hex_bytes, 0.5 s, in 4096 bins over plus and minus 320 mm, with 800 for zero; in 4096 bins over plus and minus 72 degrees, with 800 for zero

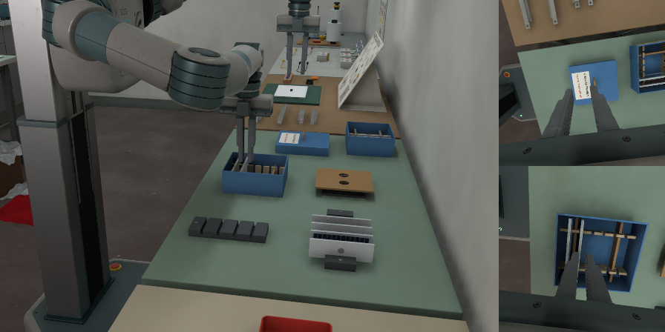R -2 478 1241, 0 100 0, 98 0 -20, 13. L 152 319 1597, 0 100 -1, 99 0 -15, 30. Base. Camera 557, 1 38 93, 100 -2 0

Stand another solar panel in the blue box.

5F1AB07CE8057FFBC7D8B7FD800800800800800C37800800800
